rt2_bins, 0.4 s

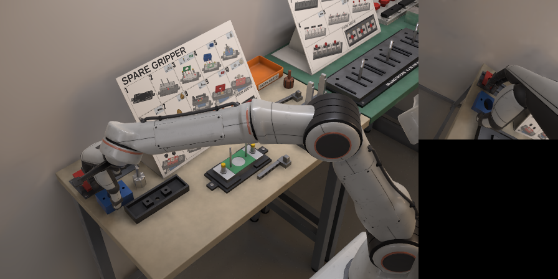R 638 397 46, 1 -1 -100, 100 -5 1, 72, tips 21 20 177, 34 113 178, 9 113 178, -14 57 94, -31 56 84. Base. Camera -169 690 942, 58 -46 -67, -65 -76 -4

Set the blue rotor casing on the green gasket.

0 128 128 118 128 128 130 120 128 128 128 128 128 128 128 128 128 128 128 128 128 128 128 128 128 128
